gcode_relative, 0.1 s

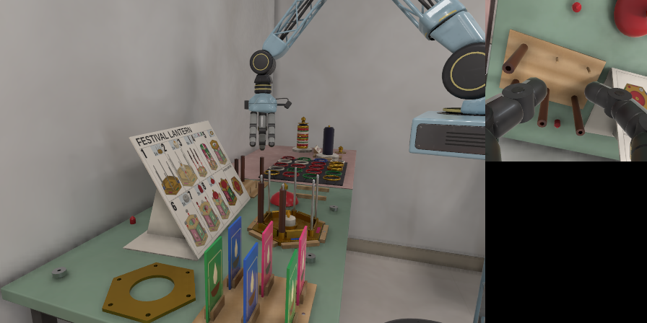R 665 58 179, -3 4 -100, -51 86 5, 38, tips 0 -32 176, 30 124 157, 0 29 178, -30 125 157. Camera 88 1027 357, 55 -81 -21, -82 -57 0

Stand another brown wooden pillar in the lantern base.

G91 G1 X10.5 Y-17.9 Z-7.6 A0.0 B0.0 C0.0 S38.0
